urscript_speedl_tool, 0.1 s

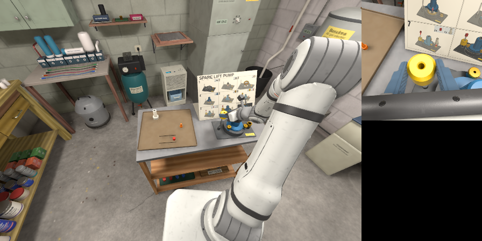R 267 564 570, -39 64 66, 86 0 51, 43. Base. Camera 730, 0 74 67, 100 0 0

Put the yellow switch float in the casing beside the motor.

speedl(in_tool([-0.042, 0.002, 0.034, 0.00, 0.00, 0.00]), a=5)
rq_move(162)
set_base([0.000, 0.000, 0.00])
